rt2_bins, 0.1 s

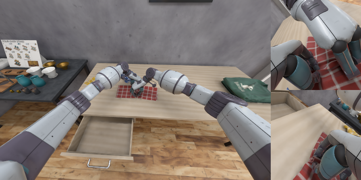R 746 18 819, 0 2 -100, -11 99 2, 3, tips 23 52 148, 30 74 152, 6 77 152. L 844 27 818, -1 -1 -100, -10 100 -1, 1, tips 24 -53 147, 30 -72 151, 6 -76 151. Base. Head 3 46. Camera 193 4 1449, 70 4 -72, 5 -100 0

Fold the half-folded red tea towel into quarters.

0 128 128 127 129 128 128 248 128 126 129 128 128 128 128 128 128 128 128 127 128 128 128 255 128 130 129 128 128 128 128 128 128 128 128 128 128 128
